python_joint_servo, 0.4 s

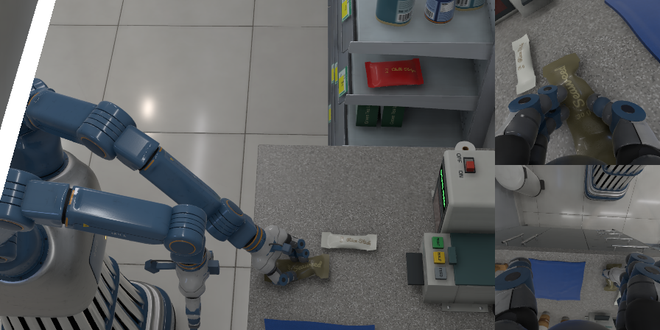R joints -5 21 -13 83 -16 75 -93, 486 -298 1131, 0 0 -100, 0 100 0, 115, tips 0 -72 116, 15 70 117, -15 70 117. L joints -43 73 -28 67 -33 17 129, 670 -134 938, 68 -8 -73, -33 -92 -20, 22, tips 0 23 116, 15 -22 117, -15 -22 117. Torso joints 179. Camera 693 -1047 2584, -7 58 -81, 100 6 -5
right.servo_j([-0.090, 0.361, -0.225, 1.445, -0.278, 1.311, -1.622])
right.gripper.move(0.115)
right.move_thumb(0.000, -0.072, 0.116)
right.move_index(0.015, 0.070, 0.117)
right.move_middle(-0.015, 0.070, 0.117)
left.servo_j([-0.755, 1.267, -0.481, 1.178, -0.582, 0.294, 2.253])
left.gripper.move(0.022)
left.move_thumb(0.000, 0.023, 0.116)
left.move_index(0.015, -0.022, 0.117)
left.move_middle(-0.015, -0.022, 0.117)
torso.move(0.179)

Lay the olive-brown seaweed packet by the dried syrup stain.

right.servo_j([-0.090, 0.362, -0.225, 1.442, -0.278, 1.314, -1.623])
left.servo_j([-0.750, 1.269, -0.474, 1.169, -0.590, 0.298, 2.256])
left.gripper.move(0.023)
left.move_thumb(0.000, 0.024, 0.116)
left.move_index(0.015, -0.021, 0.116)
left.move_middle(-0.016, -0.022, 0.117)
torso.move(0.178)
